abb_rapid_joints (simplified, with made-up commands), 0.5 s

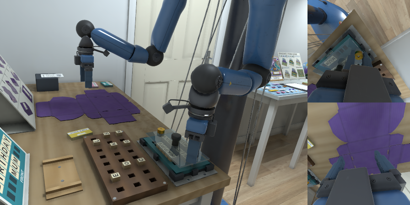R joints 10 9 104 0 -113 -10, 475 -283 111, 0 0 -100, 0 -100 0, 94. L joints 16 -21 121 0 -100 114, 293 278 37, 0 0 -100, 76 65 0, 25. Torso joints 790. Base. Camera 663 676 369, -47 -82 -33, -88 46 9
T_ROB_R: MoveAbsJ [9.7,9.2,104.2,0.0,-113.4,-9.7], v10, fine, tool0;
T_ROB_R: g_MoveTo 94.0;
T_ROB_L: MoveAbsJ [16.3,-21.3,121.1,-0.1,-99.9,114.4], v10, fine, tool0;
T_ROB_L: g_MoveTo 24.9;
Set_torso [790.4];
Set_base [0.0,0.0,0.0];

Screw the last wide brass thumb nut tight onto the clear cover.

T_ROB_L: MoveAbsJ [16.3,-21.4,121.1,-0.1,-99.6,54.7], v10, fine, tool0;
T_ROB_L: g_MoveTo 0.0;
